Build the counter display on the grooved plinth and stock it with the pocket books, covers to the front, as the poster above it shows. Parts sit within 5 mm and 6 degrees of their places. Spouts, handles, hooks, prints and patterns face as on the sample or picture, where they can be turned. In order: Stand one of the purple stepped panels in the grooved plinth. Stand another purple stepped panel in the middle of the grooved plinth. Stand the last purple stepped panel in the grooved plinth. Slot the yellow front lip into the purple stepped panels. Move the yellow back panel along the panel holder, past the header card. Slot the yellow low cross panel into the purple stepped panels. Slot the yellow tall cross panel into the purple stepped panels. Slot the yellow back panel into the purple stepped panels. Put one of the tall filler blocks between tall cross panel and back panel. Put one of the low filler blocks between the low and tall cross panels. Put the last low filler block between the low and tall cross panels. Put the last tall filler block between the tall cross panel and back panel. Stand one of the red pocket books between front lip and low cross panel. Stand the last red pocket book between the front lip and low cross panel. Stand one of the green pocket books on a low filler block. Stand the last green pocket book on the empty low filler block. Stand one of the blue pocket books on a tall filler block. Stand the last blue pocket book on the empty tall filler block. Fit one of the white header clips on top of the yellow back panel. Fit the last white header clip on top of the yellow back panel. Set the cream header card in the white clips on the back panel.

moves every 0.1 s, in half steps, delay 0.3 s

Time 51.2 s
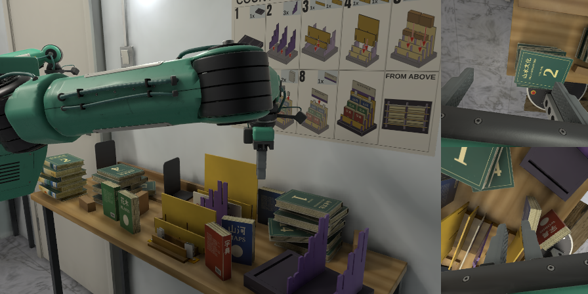C513 R523570464501600500492500400020e504509371 L340551600500600500573500431110e256516568

R435502574500550500500e510472574
R437506567502546499500e507480571
R455524548502534499500
R476538525500520500500
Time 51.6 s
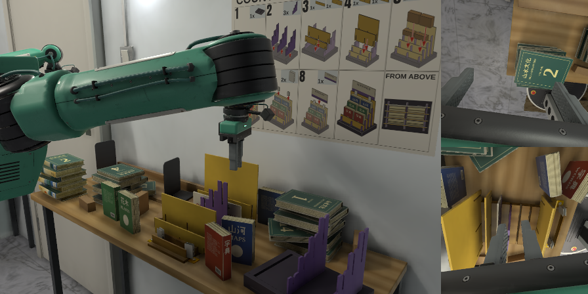C513 R508570481501600500455501411020e507505386 L340550600500600500573500431110e256516568

R490530509
hold
hold
hold
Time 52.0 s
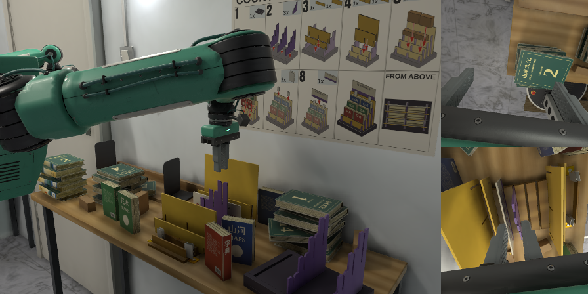C513 R500575490502600500436501423020e508503398 L340551600500600500573500431110e256516568

hold
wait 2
R501502496
hold
R499502498
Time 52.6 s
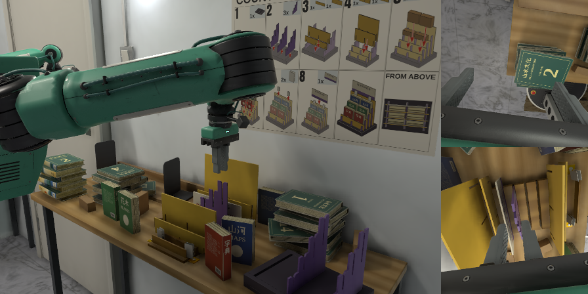C513 R500576491502600500436501423020e509504399 L340551600500600500573500431110e256516568

hold
hold
R498516499
R497534497501502502500
R497544497
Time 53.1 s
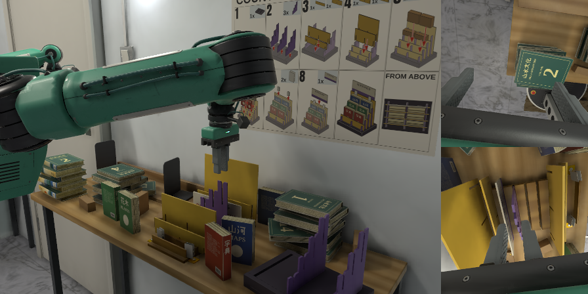C513 R500576490502600500436501423020e509504399 L340551600500600500573500431110e256516568

R499546498
R499544498e502510508
R499542498
R499528498
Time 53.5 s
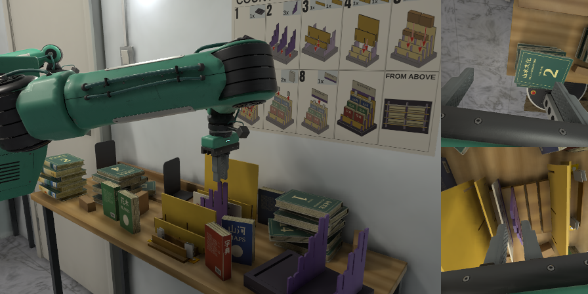C513 R499583490501600501436501423020e509507399 L340551600500600500573500431110e256516568

R499516498
R499510498
hold
R499504498
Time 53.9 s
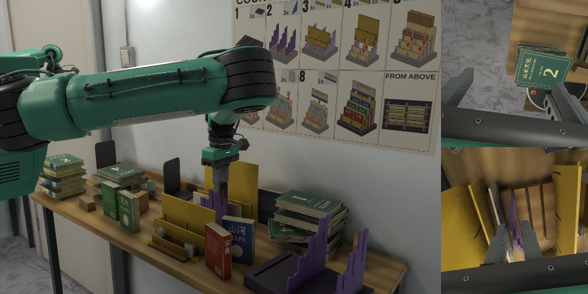C513 R500591490501600501436501423020e510509401 L340551600500600500573500431110e256516568

R499502498499500498480
hold
R498500499
hold
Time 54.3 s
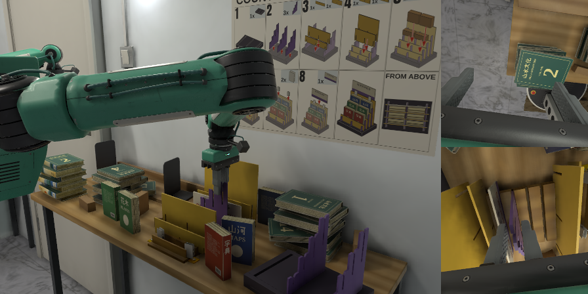C513 R500592490501600500436501423018e510510401 L340551600500600500573500431110e256516568

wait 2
R499484498
R499468498
R498456499
R499448498501498502500
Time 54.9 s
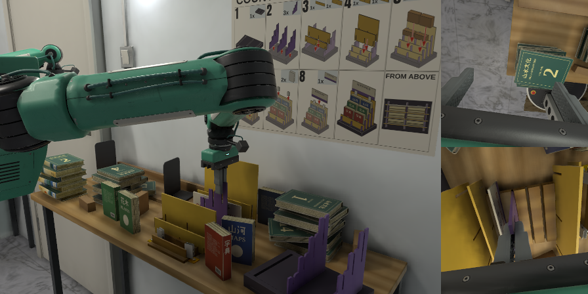C513 R500592490502600500436501423003e510510401 L340551600500600500573500431110e256516568

R504430493502494501500e493470481
R512416482500486500500e491462474
R523410469500474500500
R536418457500462500500
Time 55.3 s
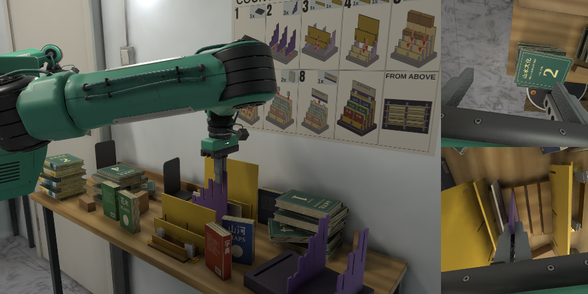C513 R499582490501600501436501423003e509507399 L340551600500600500573500431110e256516568

R548436441500450500500
R558454432502440499500
R562470425502432499500e485512431
R566482422500430500500e485514436
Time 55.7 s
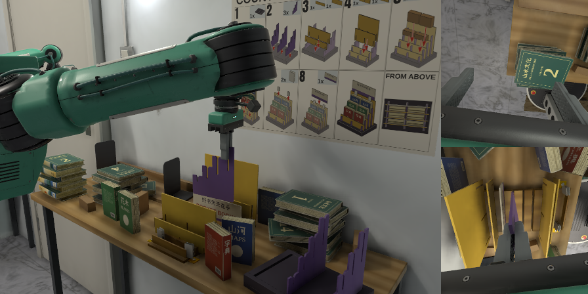C513 R505563484501600501452501412003e507501390 L340551600500600500573500431110e256516568

R568490421499430498500e484518442
R566496422499430498500
R564514422499430498500
R561534427501434498500
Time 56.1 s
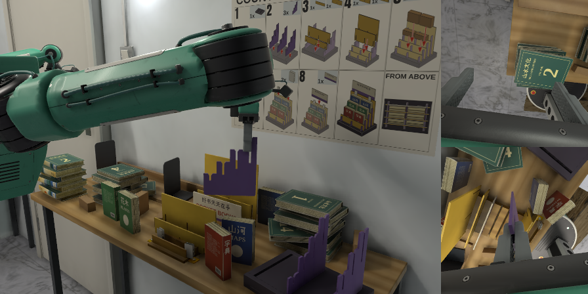C513 R519555468500600501500501400003e504504375 L340551600500600500573500431110e256516568

R550560441499446498500
R535580455499460498500
R519594472499476498500e493516483
R508594485500488500500
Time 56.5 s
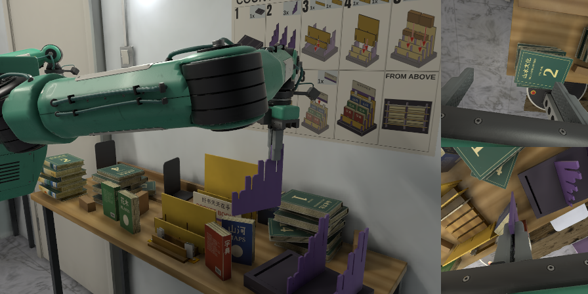C513 R533558451500600501550501413003e500511363 L340551600500600500573500431110e256516568

R502570493
R499546498
R498522499
R498506499
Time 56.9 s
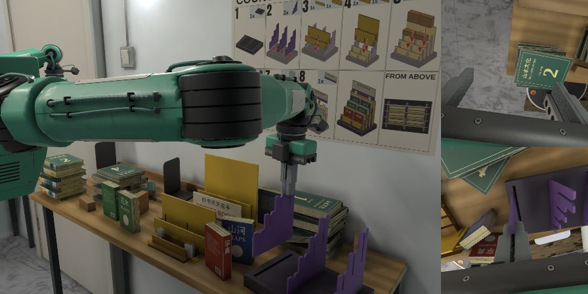C513 R539579444500600500567500426003e500516360 L340551600500600500573500431110e256516568

hold
hold
hold
hold
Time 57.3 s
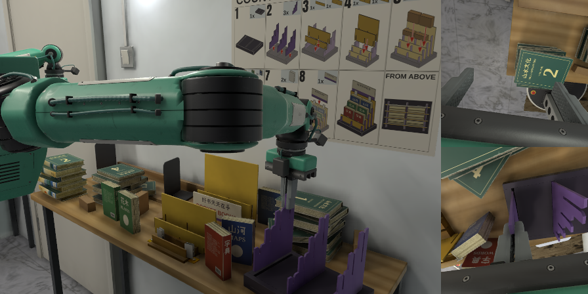C513 R539583444500600500567500426003e500516360 L340551600500600500573500431110e256516568

R498500501
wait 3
R500508500501500498500
R502516499
R502518499499500498500
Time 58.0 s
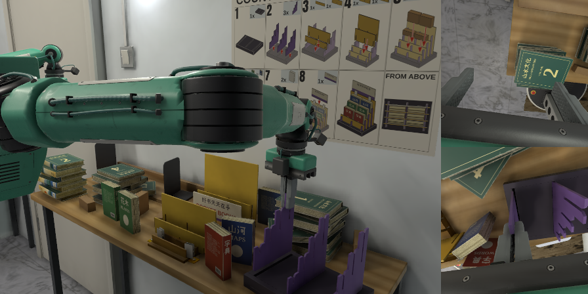C513 R539583445500600500567500426003e500516360 L340551600500600500573500431110e256516568

R502518499
R499518498
R498518499
R499520498
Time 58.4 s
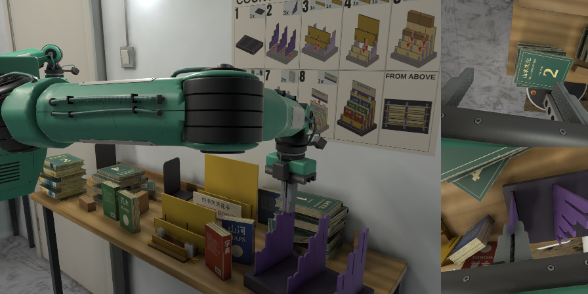C513 R539586445501600500568499426003e500517361 L340551600500600500573500431110e256516568

R499518498
R499516498
R499512498
hold
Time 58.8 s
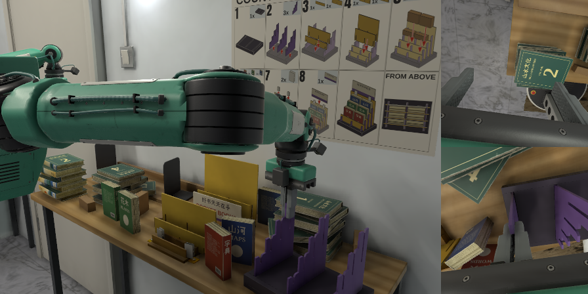C513 R539590445501600500567499426003e500518361 L340551600500600500573500431110e256516568

hold
R499502498500500500500
hold
hold
hold
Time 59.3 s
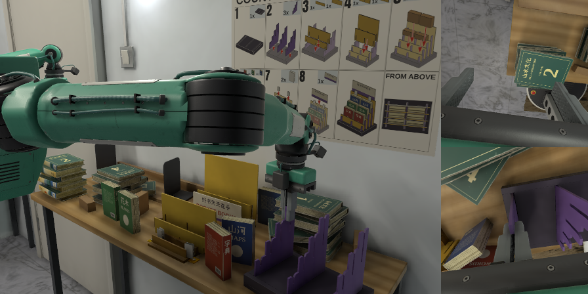C513 R540591445501600500567499426003e501518362 L340551600500600500573500431110e256516568

R499500498500500500512
hold
hold
hold
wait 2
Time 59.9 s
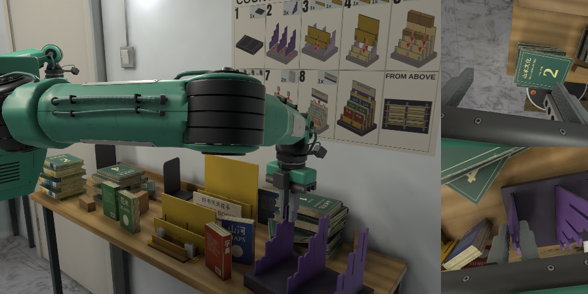C513 R540591445500600500567500426015e501518362 L340551600500600500573500431110e256516568

R498484499501500498500
R498464501
R498452501
R496446501500502500500
R485442504500510500500
R468444511501520502500
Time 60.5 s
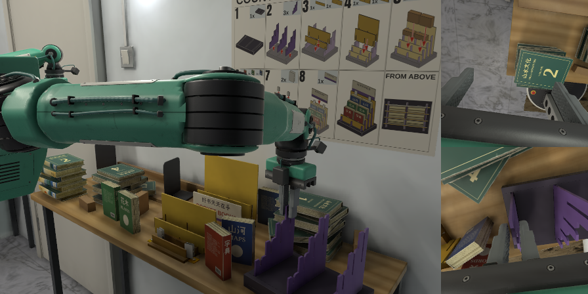C513 R540587445502600500567499426015e500518361 L340551600500600500573500431110e256516568

R437470521499540502500
R413500532498558501500e501488504
R402516537498566501500
R400518538501568502500
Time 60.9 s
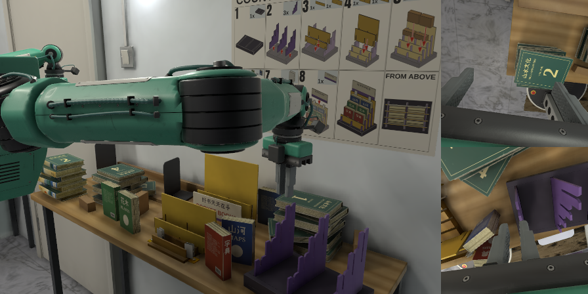C513 R534573447501600501558500418015e499516360 L340551600500600500573500431110e256516568

R400522538501568502500
R400522536499568502500
R400520538499568502500
R400520538501568502500e517486547
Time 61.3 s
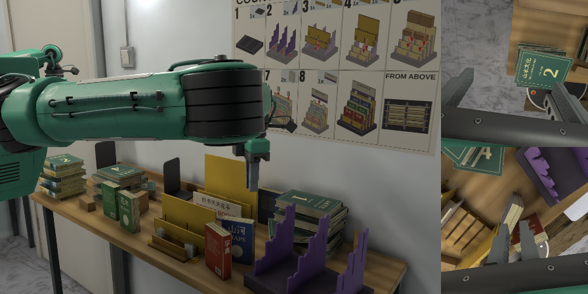C513 R516576454502600500518500402015e500514362 L340551600500600500573500431110e256516568

R404522535500566500500e519486553
R411526532500560500500e518490559
R435538522501544502500e514500550
R464546512501526502500e509508533
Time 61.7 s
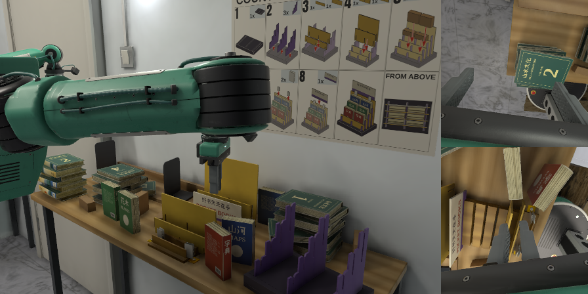C513 R494581463501600500467500406015e504513371 L340551600500600500573500431110e256516568

R484532502501512502500
hold
hold
hold
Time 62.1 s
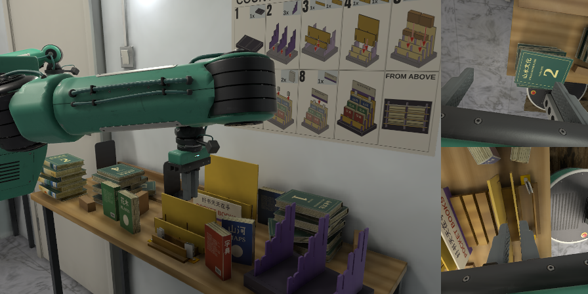C513 R479589468501600499437500423015e507513382 L340551600500600500573500431110e256516568

R500502500
hold
R499510498
R499526498
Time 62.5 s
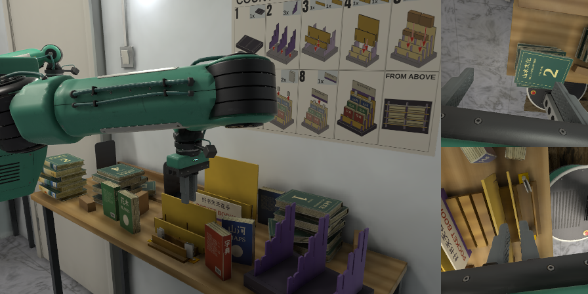C513 R479590468500600500436500423015e507513382 L340551600500600500573500431110e256516568

R498542499501500498500
R498552499
R499556496502500499500
R499556498
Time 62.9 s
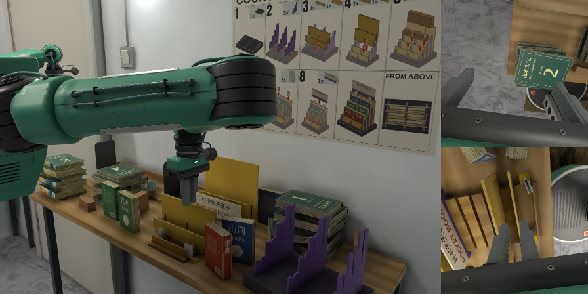C513 R479592468500600500436500423015e508514383 L340551600500600500573500431110e256516568

R499554498502500499500e504512514
R499550498e503514512
R499538498e502514508
R499526498
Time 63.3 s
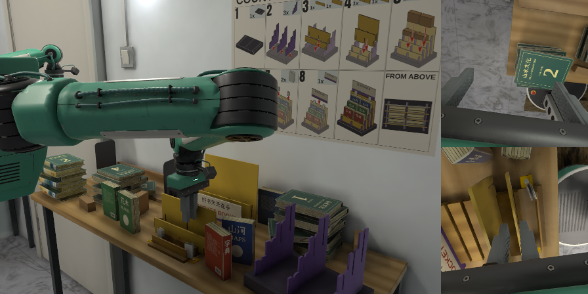C513 R479604468501600501436501423015e509519385 L340551600500600500573500431110e256516568

R500514500
R499508498
R499504498
hold
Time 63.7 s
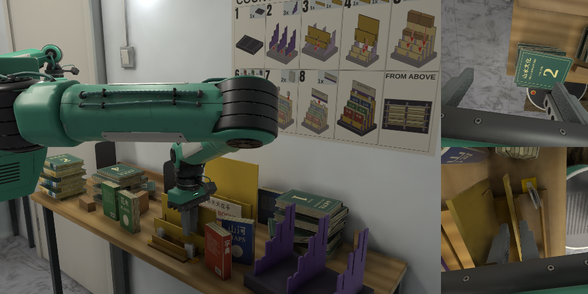C513 R479612468501600501436502423015e509521387 L340551600500600500573500431110e256516568

R498502499500500500485
hold
hold
hold
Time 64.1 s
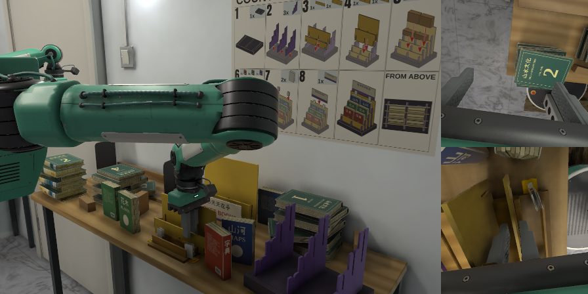C513 R479613468501600501436502423015e509522388 L340551600500600500573500431110e256516568

hold
hold
R500484500
R500466500
R499456498
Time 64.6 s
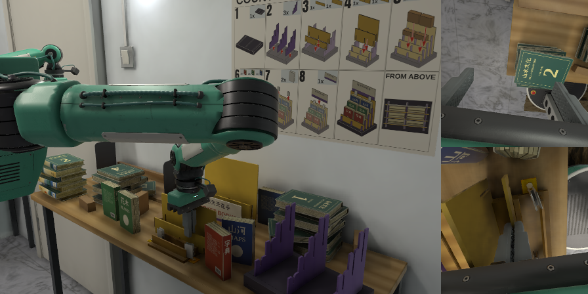C513 R479614468501600501436502423002e509522388 L340551600500600500573500431110e256516568

R499450498
R499430498e494472479
R499410496e492462477
R506402490e489462466
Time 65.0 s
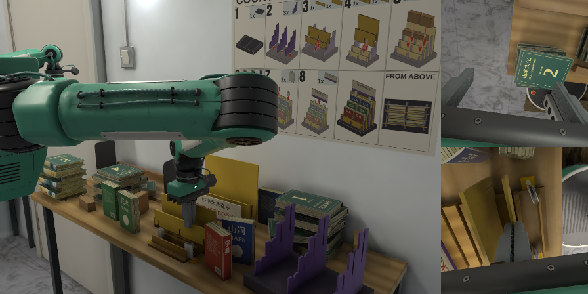C513 R479606468501600501436502423002e509520386 L340551600500600500573500431110e256516568

R516404481500500500500e485470452
R532416464500502500500e479486437
R548434449e473498424
R562460438500504500500e467512418
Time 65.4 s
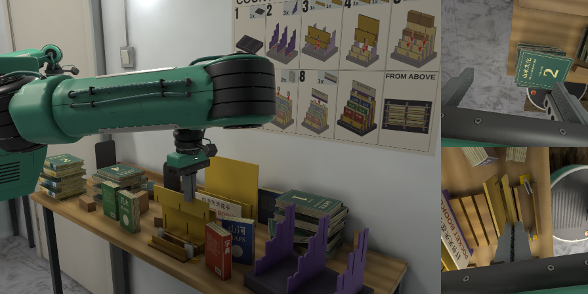C513 R480586467502600502436502423002e507513380 L340551600500600500573500431110e256516568

R570484429
R573502426498504501500
R573514426498506501500
R574518428499506498500
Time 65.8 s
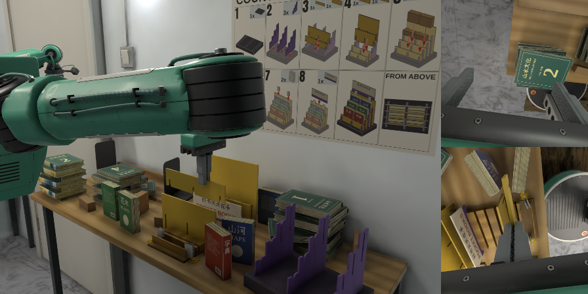C513 R492573455501600502434502425002e501512363 L340551600500600500573500431110e256516568

R574518428499504498500
R573518426500504500500
R574520428500506500500
R574520428
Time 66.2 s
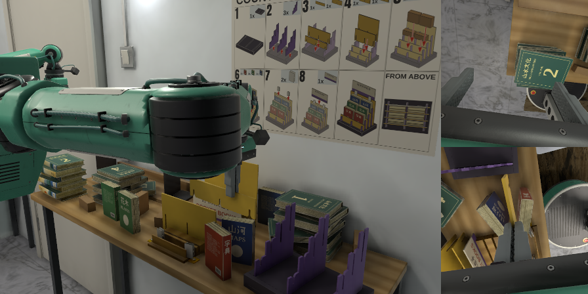C513 R509575439501600501432501427002e492520348 L340551600500600500573500431110e256516568

R574518428498504499500
R573520426498506499500
R570524429499506498500
R560538440
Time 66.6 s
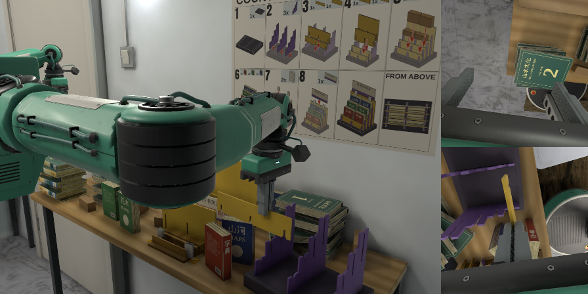C513 R527579421500600501429500430002e484525337 L340551600500600500573500431110e256516568

R549552451499502498500
R531560469
R513558486500502500500
R503536495
